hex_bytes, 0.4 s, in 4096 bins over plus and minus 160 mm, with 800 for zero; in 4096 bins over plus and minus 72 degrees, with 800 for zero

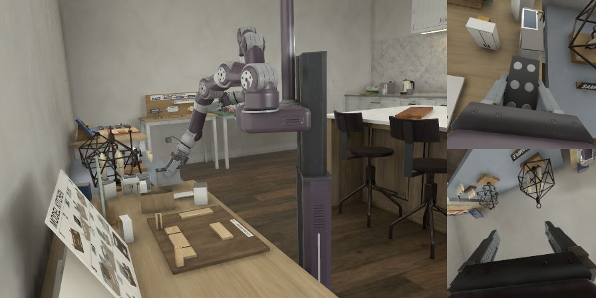R -84 127 1848, -94 29 18, -18 1 -98, 94. L -286 401 1600, -61 77 -17, -30 -2 95, 56. Base. Camera 1276, -1 19 98, 100 5 0

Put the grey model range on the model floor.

80080080080080080000080A4696139F974652A82B800800800
